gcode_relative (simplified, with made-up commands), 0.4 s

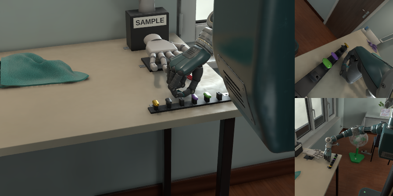R 555 47 2, -3 22 -98, -41 89 21, 0, tips 18 38 106, 19 53 108, 6 44 66, -10 41 59, -22 40 54. Base. Camera -444 301 534, 88 -15 -46, -17 -98 -2

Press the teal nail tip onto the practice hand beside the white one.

G91 G1 X-2.7 Y2.3 Z0.6 A5.3 B3.2 C-4.4 S0.0
